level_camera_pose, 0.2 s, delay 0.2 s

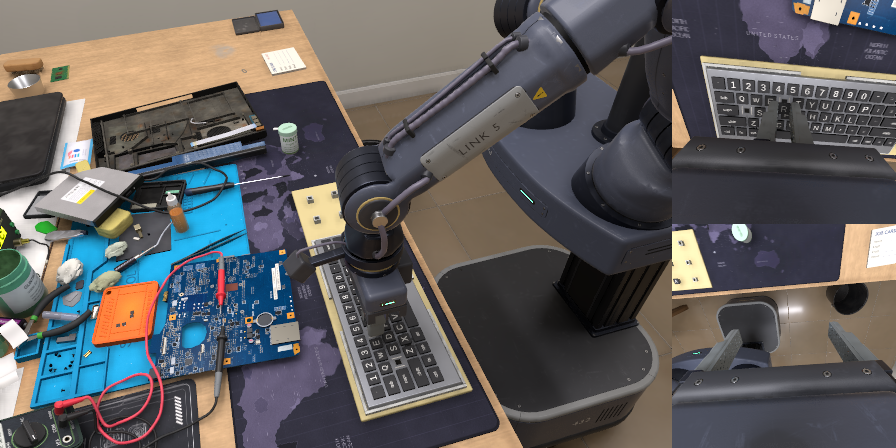R -5 291 967, 0 100 0, -26 0 97, 110. L 18 549 388, 0 100 0, -26 0 97, 14. Base. Camera 596, -4 69 72, 100 6 0
R499573492500600500474500597110 L504637347500600500474500597014 B500500500

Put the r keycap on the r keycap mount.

L504638347500600500474500597000
